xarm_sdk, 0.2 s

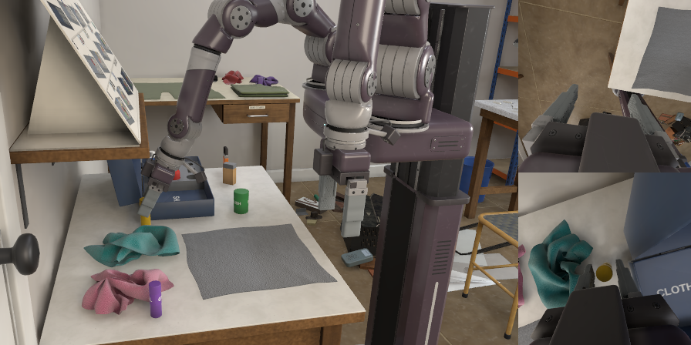R 546 -87 64, 44 -4 -90, -10 -99 0, 41. L 237 356 222, 0 0 -100, 1 -100 0, 94. Base. Camera 554 1064 574, -23 -91 -35, -97 23 3
right.set_servo_cartesian([545.9, -87.0, 63.5, -179.7, -26.2, -6.0])
right.set_gripper_position(373)
left.set_servo_cartesian([236.8, 356.0, 221.6, -179.9, -0.1, 0.6])
left.set_gripper_position(850)
base.move(0.0, 0.0, 0.0)

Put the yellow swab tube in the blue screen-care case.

right.set_servo_cartesian([546.4, -87.1, 63.6, -179.7, -26.2, -6.0])
right.set_gripper_position(346)
left.set_servo_cartesian([236.8, 356.1, 221.5, -179.8, -0.1, 0.6])
